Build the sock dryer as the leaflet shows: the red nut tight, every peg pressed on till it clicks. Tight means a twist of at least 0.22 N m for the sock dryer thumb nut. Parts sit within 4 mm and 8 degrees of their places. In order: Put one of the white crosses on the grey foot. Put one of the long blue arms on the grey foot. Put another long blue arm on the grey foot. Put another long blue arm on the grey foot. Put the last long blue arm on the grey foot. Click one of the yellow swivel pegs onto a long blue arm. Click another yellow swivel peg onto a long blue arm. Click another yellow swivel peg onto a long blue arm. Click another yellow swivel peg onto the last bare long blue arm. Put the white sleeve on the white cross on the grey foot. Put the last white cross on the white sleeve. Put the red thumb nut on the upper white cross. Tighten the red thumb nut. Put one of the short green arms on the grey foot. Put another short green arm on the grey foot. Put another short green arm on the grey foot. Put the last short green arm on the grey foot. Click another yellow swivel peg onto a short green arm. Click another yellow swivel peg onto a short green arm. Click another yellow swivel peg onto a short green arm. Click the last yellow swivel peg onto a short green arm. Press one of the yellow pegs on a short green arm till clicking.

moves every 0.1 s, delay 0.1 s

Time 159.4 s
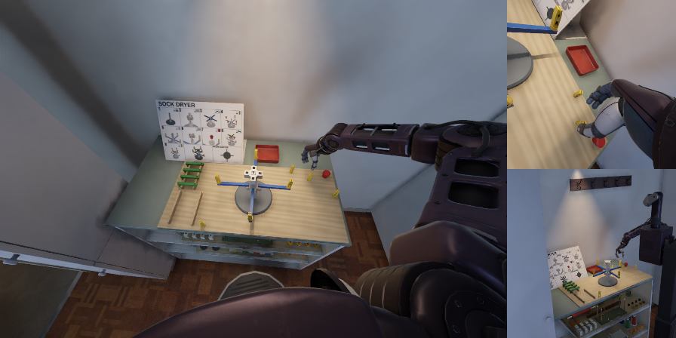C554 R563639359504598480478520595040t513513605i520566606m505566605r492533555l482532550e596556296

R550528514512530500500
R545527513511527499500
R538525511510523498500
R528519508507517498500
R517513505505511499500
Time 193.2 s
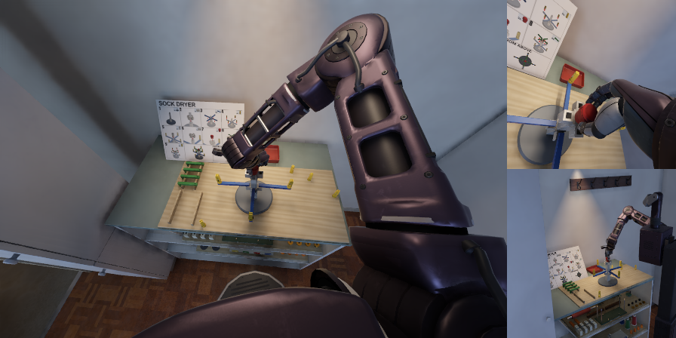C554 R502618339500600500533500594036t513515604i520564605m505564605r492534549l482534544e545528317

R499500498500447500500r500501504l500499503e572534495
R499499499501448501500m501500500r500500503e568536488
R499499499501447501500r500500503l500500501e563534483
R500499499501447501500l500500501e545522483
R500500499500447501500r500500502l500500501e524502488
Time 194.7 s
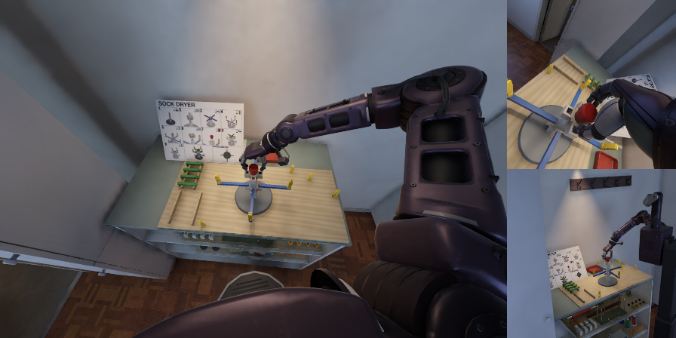C554 R501618339500600499400500498041t513512604i520566605m506566605r492534556l482533550e576546312

R498499499500451500500
R498499499500459501500t500505500m500495500
R499500498500477501500t500504500i500496500m500502500
Rt500504500i500496500m500503500
R501499497
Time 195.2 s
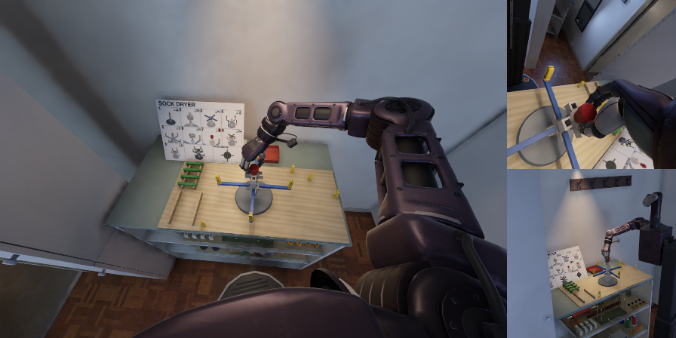C554 R501618338499600499414499449030t513518604i520560605m506561605r492534556l482533550e570554314

Rt501505499i499498500m500495499
R499500499500503499500t501509498i499496499m500493498r500500497l500500498
R499500500500520499500t501506499i499497499m500495499e512491495
R499500500501538499500t501508498i499496499m499495499
R500499499501546500500t501510498i499495499m499495499r500500498l500500498e521475489
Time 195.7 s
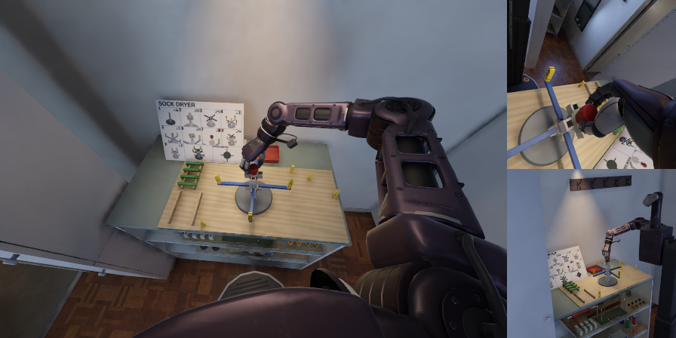C554 R501619338501600499407500464027t513520604i520560605m506560605r492534553l482533548e574551313

R499500499501545500500t500512497i499493499m499493498r500500498
R499500500500538501500t500513497i499492499m500492498r500500498l501500498
R498499500500527501500t501514496i499491498m500491497r499500498l501501498e487460500
R499500501500519500500t501516496r499500498e479462502
R500500500500516499500t500513497i499494499m500493498r500500498l500500498e480472502
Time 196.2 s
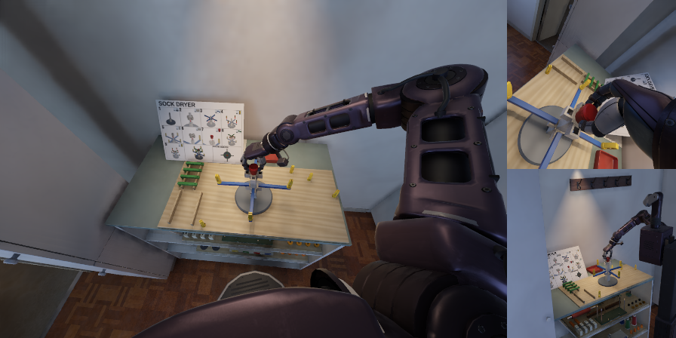C554 R501618339500600500403500526026t513520604i520559605m505559605r492534550l483534545e571533312

R500500498499516500500t499511497m500494498r500501498l500500498e498494499
R499500499499516500500t499513496i499494498m500493498
R500500500500520500500t501510498i499495499m500494499r500501499l500501499
R500500499500531499500t502511497m500494498r500501499
R500500500500544499500i499495499
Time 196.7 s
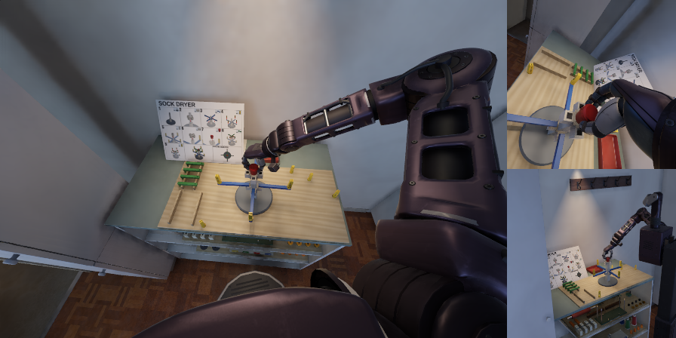C554 R501618338500600499415500553026t512520604i520559605m506560605r492535548l482534543e576540311

R499500500501552500500t501513497i499493498m499492497l500501500
R500500500501553500500t501514496i499492498m499491497e481520511
R499500500501553500500t500516496i499492498e466506516
R499500499500553500500t501517495i498490497m500490497e453488518
R499500499500552499500e442472516
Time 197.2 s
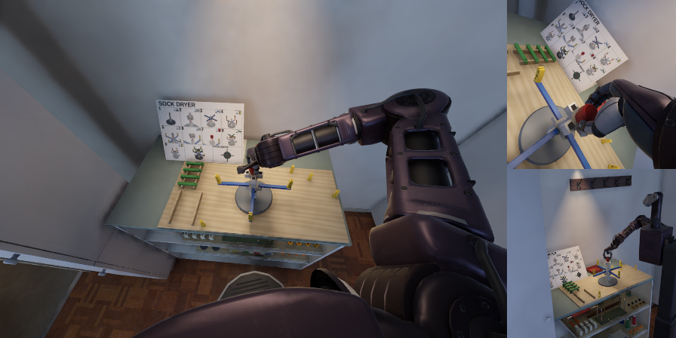C554 R501619338499600500495500600025t513521604i520558605m505559605r492536547l482535543e565547317

R500500499500552499500e434461511
R500500499500553499500e432460504
R501500499500552499500e440471499
R501499499500552499500e450483496
R500499498500544500500t500513497i499494499m500494498e458486494
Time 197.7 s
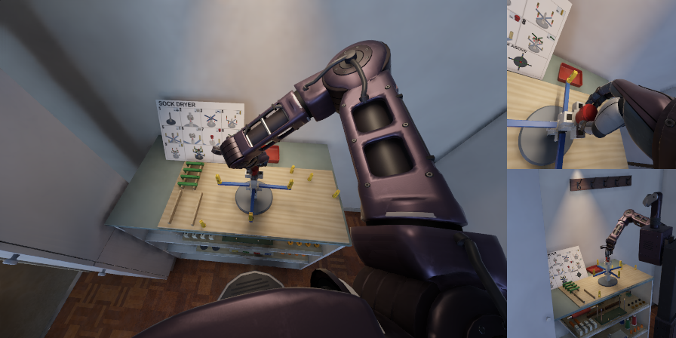C554 R502618339500600500575500566025t513520604i520558604m505558605r492536547l482535543e536532319

R500500498500508500500t500504500i500498500m500498500e478483493
R500499498500472500500t500499500i500501500m500501500
R501500498500452500500t500497500i500504500m500503500e526493500
R500500498500448500500t499495500i500506500m500506500e541502503
R500500499500447500500t499494500i500506500m500506500r500499504l500500502e549508502
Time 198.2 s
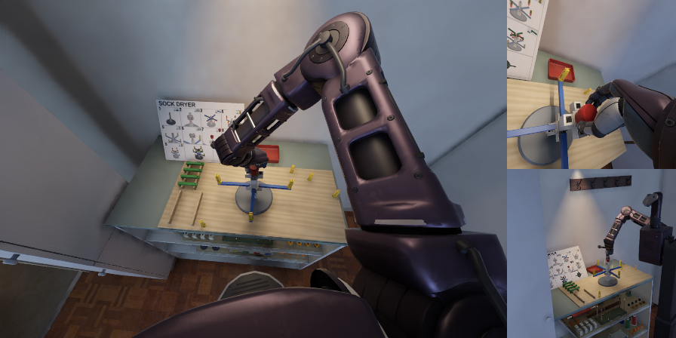C554 R502618339500600500548500588033t513516604i520562605m505562605r492536547l482535543e538527317

R499500499500447500500r500499503l500498504e560516500
R498500498500447501500t500498500r500498504l501497504e570529496
R499499498500448501500r500499504l500498504e573535490
R500499499500447501500r500499504l500500502e565535485
R500499500501447501500r500500503l500500502e551527483
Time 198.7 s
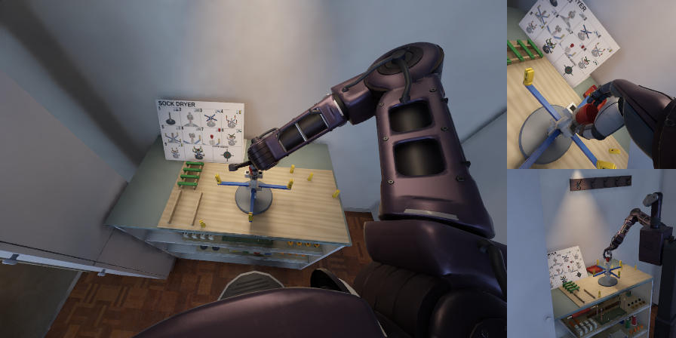C554 R501618338501600499469501595041t513512604i520566605m505566605r492534553l482533548e568539314

R499499500501448501500e533512486
R499500499500450501500l500500501
R498498500500463501500l500500501
R498497501501477502500
R499499500500484501500e483477502
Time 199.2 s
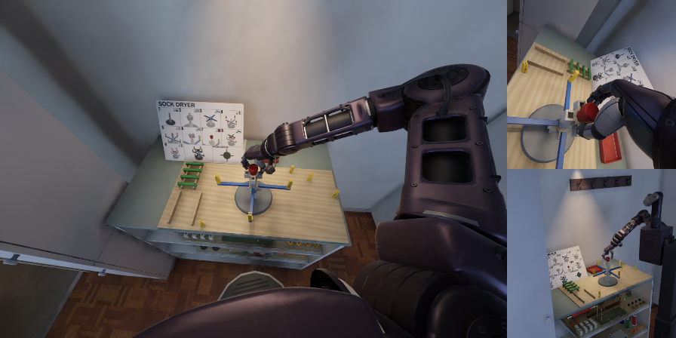C554 R501619338501600499411501546041t513512604i520566605m505566605r492534555l482533550e573535312

R500499500500486500500e487485502
R499499501501486500500
R499499500501485500500
R500500499500482500500
R500500498500473500500
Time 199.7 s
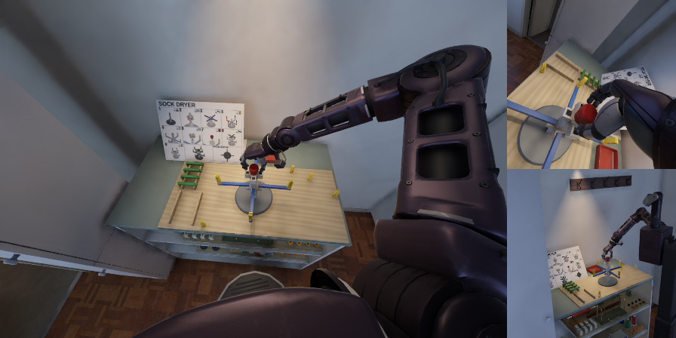C554 R501619339500600500403500522041t513512604i520566605m505566605r492534555l482533550e574539312

R499500498500463500500t500503500i500498500m500498500e504537502
R499500498500455500500t500505500i500496500m500495500
R498499499500451501500t500505500i500496500
R498499499500477501500t500504500i500496500m500496500
R499500499500514500500t500504500i500496500m500496500
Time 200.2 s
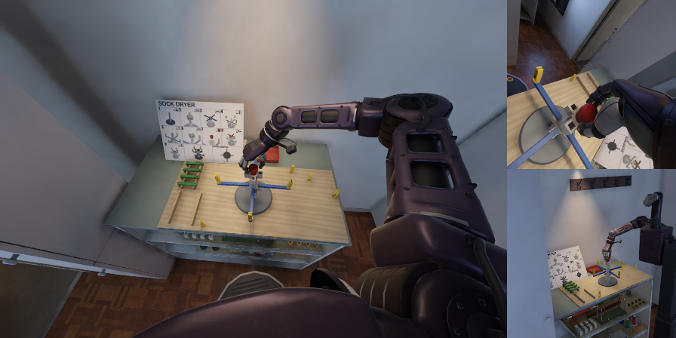C554 R501618338500600499410499457031t513517604i520561605m505561605r492534555l482533550e571553314

R501500498501540499500t500504500m500496500
R501499497501546500500t500501500i500496500e511467493
R499499498501541500500t501505499i499498500m500498499
R498499500500530500500t501512497i499495499m500494498r500500498l501500498e486457501
R499500501500521500500t502518495i499492498m499490497
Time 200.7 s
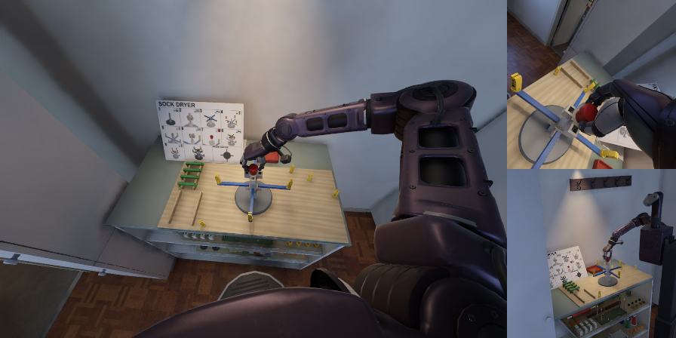C554 R501619339501600500401501517027t513519604i520559605m506560605r492534555l482533550e573538312

R500499500500516500500t501516496i499494499m499492498r500500497e480468501
R500499499500515500500t501516495i499494498m499492497l501500498
R499499499500515500500t500516495i499493498m500491497r500500498e510508498
R499500500500516500500t501515496m500492497r500500498l500500498
R499500499500524500500t500511497i499496499m500494498r500500498l500500498
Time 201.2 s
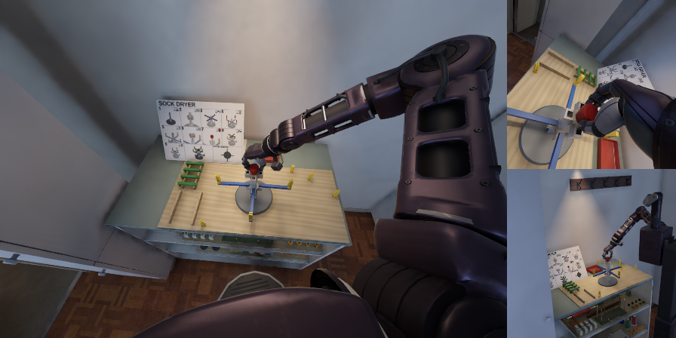C554 R501619338500600499411500546025t513521604i520558605m505559605r492534551l483533546e573535312

R499500499500538500500r500500498
R499499500501549500500t501513497i499495499m500493498r500500498l500500498
R500499501501552500500t502514496i499493499m500491497r500501498l500501498
R499499500501553500500t501516496e472512514
R499500500500553500500e460497517
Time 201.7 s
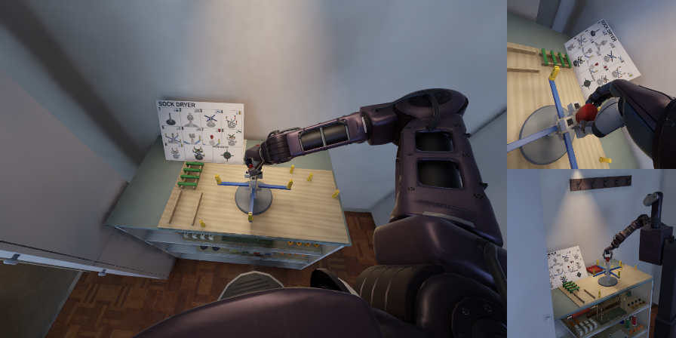C554 R501619338500600499459500591025t513521604i520559605m505559605r492534549l482533544e572550314

R499500499500553499500t500518495i499491498m499490497r499501499l500501499e446479519
R500500499500552499500t501518495e436463514
R500500500500552499500e431457508
R501500499500553499500t501512497i499495499m500493498r500501499l500501500e435465501
R501499499499553499500t502515497i498495499m500492498e444476497
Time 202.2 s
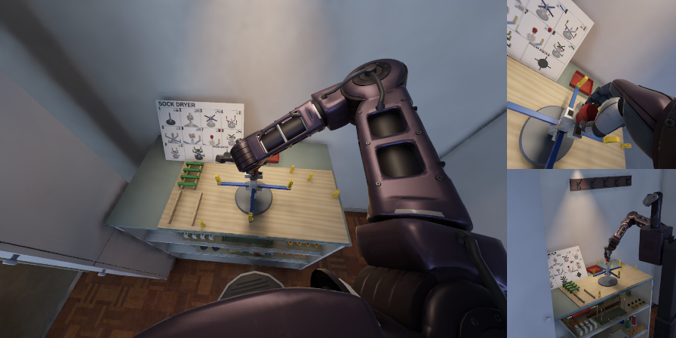C554 R501619339499600500546500589025t512521604i521558605m505559605r491535547l482535543e543535319

R501499499499552499500t502516496i498494498e452485495
R500499499500527499500t500508498i499497499m500496499e467485493
R501500499500489500500t499500500i501500500m500501500r500499500l500499500
R501500498500459500500t500498500i501502500m500503500
R501499498500449500500t500496500i501504500m500505500e533496501
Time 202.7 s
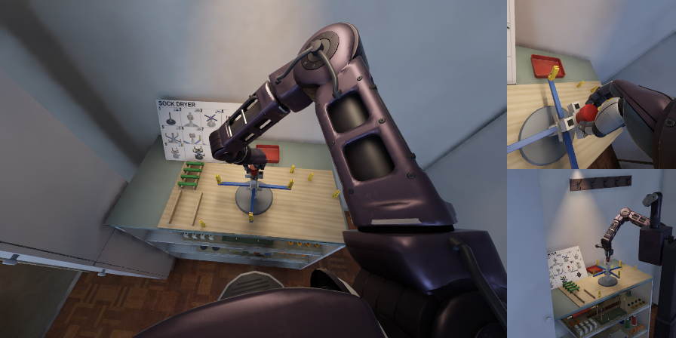C554 R502618339500600500575500566028t512519604i520559605m505560605r492535547l482535543e533527317

R500500498500447500500t499494500i500507500m500506500r500500501l500500501
R500500499500447501500t499494500r500499505l501499503e557513502
R499500498500447501500t500497500i499504500r500499504l501499505e567525499
R499499498500447501500e572534494
R499499499501447501500r500500502e569535487
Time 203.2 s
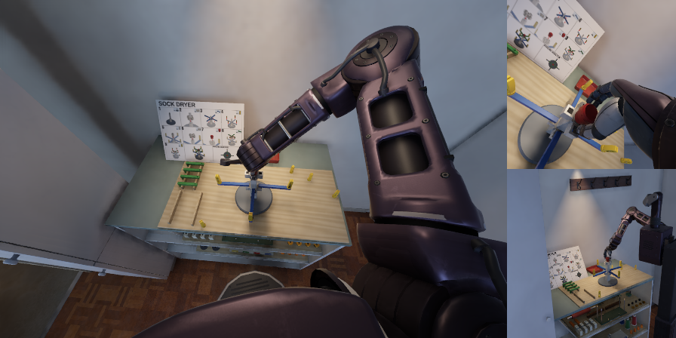C554 R501619338500600498487502599041t512512604i520566605m505566605r492534551l482533547e559535317

R500499499501447501500l500500501e558531483
R500500499501447500500r500500502l500500501e544521483
R499499499500446501500r500500502l500500501e524500488
R498498500501456502500l500500501
R497497501501470502500r500500502l500500501
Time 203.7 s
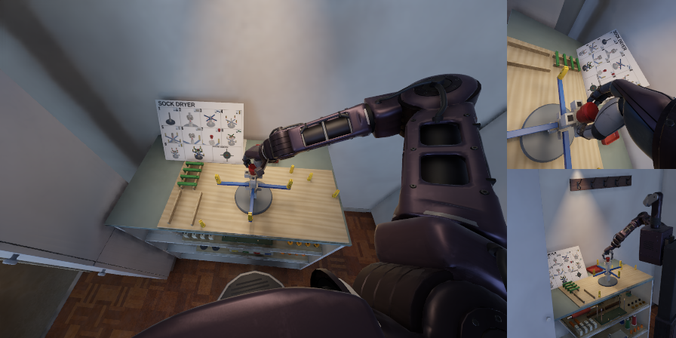C554 R501619338501600499419502559041t512512604i520566605m505566605r492534554l482533549e575539311

R498499500500481501500
R499499500500485500500e481475503
R500499500501487500500
R499499500501486500500l500499501
R499500499500486500500
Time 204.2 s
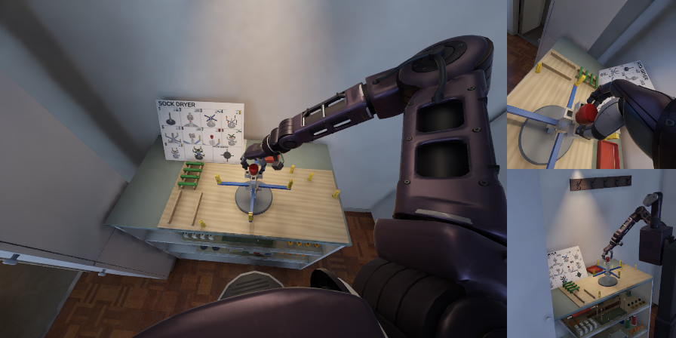C554 R501619339500600500404500529041t512512604i520566605m505566605r492534555l482533550e570532312

R500500499500481500500
R500500499500471500500
R499499498500461500500t500505500i500496500m500495500e502538503
R499499498500454500500i500495500
R498499499500452501500t500505500m500495500
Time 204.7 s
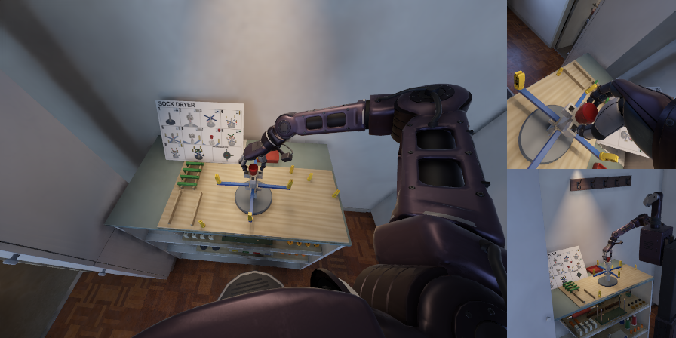C554 R501618339501600500401500485037t512514604i520564605m505563605r492534555l482532550e574550313

R498500499500466501500t500504500i500496500m500495500e482512508
Rt500504500i500496500m500499500
Rt500504500i500496500
Rt500503499i500499500m500498499
R500500498500499500500t501510498i499496499m500493498r500500498l501501498
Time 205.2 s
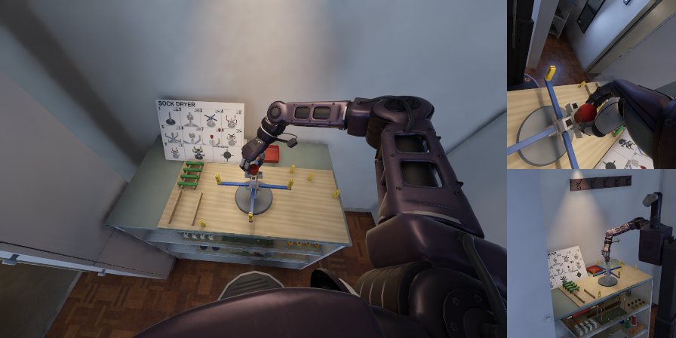C554 R501618338499600500414499449029t512519605i520560605m505560606r492534555l482532550e569553315

Rt502517495i499492498m500489496
Rt502518495i499491498r500500497
Rt502519495i499490498m500489497l500500498
R500499498500509499500t502518495m500490497r500500498
R500500498500528499500r500500498l500500498
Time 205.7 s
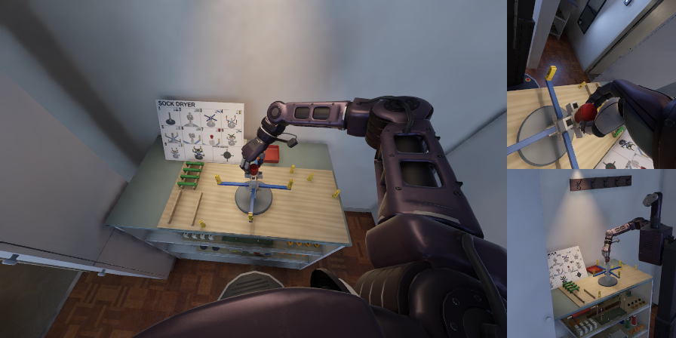C554 R501618338499600500414499449026t512520604i520559605m505558605r492534552l482533548e570553315

R500500498501543499500i499491498r500500498l501500498
R500500498501547500500e518472490
R500500499500544500500r500500498l500500498
R499500499500534501500
R499500498500524501500e483459501
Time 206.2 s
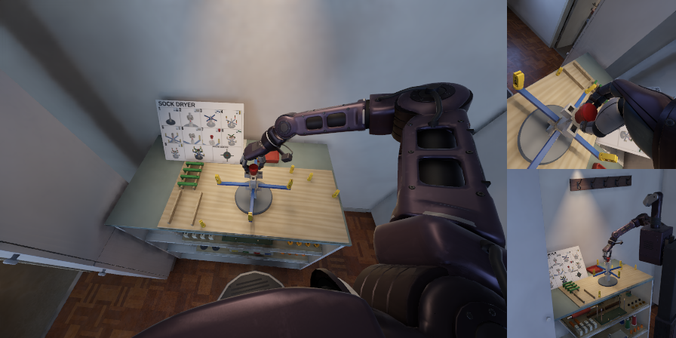C554 R501619339500600500402500518025t511520604i520559605m505558605r492533549l482533545e574540312

R499499499500517500500t504518495r500501499l500501499e478464502
R500500498499515499500
R499500497499515499500
R499500497500515500500r499501499l500501499
R500500498500520500500
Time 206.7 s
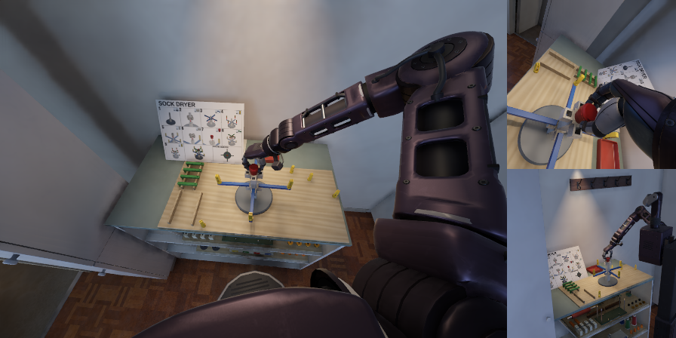C554 R501619338500600499410500544025t511520604i520558605m505558605r492535548l482535543e573534311

R499500498500532500500
R499500498500545499500e507534501
R499500498501552500500t505518495r500501499
R498500498501554500500e476516513
R498500498500554500500e466504516
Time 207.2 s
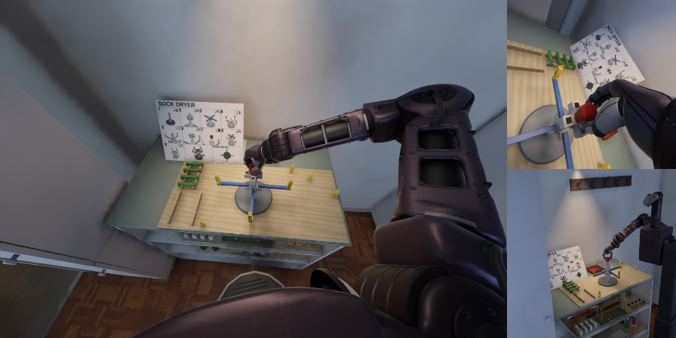C554 R501619338500600500461500592025t512521604i520559605m505558605r491536547l482535543e573549313

R498500498500553500500e450485518
R498500499500553499500e441473516
R498500499500552498500e435464511
R498500499500552498500e435466504
R499500499499553499500e436468497
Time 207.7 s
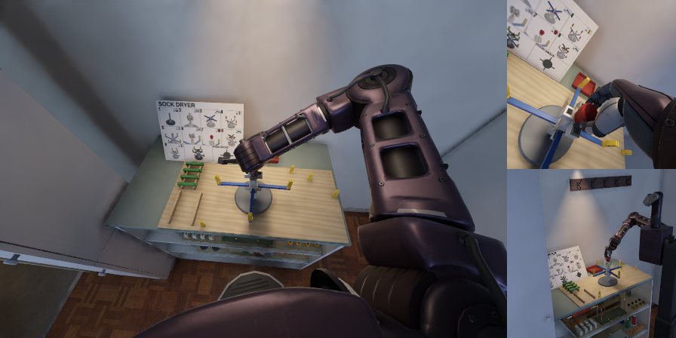C554 R501619339499600500539500592025t511521604i520559605m505557605r491536547l482535543e545537320

R499500500499554499500e443475493
R499499500500542499500t504512497i499494498m500495498e456482492
R499499500500506499500t501503500i500499500m500499500e479486494
R499500500500470500500t500499500i500502500m500502500
R499500500499451500500t500497500i500504500m500503500e526492500
